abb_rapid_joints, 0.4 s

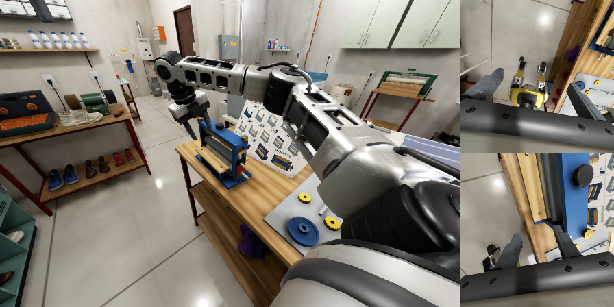R joints 104 35 -94 70 85 -108 34, 540 -290 259, -2 -31 -95, -3 -95 31, 56. L joints 151 -5 -127 43 -22 113 -139, 403 16 531, 0 0 -100, 0 -100 0, 110. Torso joints 465. Base. Head -40 34. Camera 108 -57 496, 63 -53 -56, -64 -77 0
T_ROB_R: MoveAbsJ [103.8,34.5,-94.3,69.6,84.6,-108.3,34.1], vmax, fine, tool0;
T_ROB_R: g_MoveTo 55.6;
T_ROB_L: MoveAbsJ [150.7,-5.0,-126.9,43.0,-22.0,113.1,-138.6], vmax, fine, tool0;
T_ROB_L: g_MoveTo 110.0;
Set_torso [464.8];
Set_base [0.0,0.0,0.0];
Set_head [-40.0,34.4];

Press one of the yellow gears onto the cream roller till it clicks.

T_ROB_R: MoveAbsJ [103.6,34.2,-94.4,68.9,84.5,-108.0,33.7], vmax, fine, tool0;
T_ROB_L: MoveAbsJ [150.2,-5.3,-127.0,42.2,-22.2,113.3,-138.9], vmax, fine, tool0;
Set_base [-45.8,0.0,0.3];
